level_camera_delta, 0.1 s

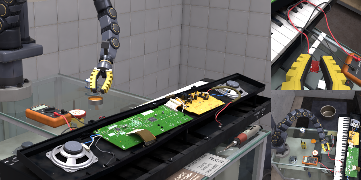R -106 432 1351, -16 61 -78, -98 -3 17, 13. Camera 557, 1 31 95, 100 -2 0

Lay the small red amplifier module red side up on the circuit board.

R530492461500491500498
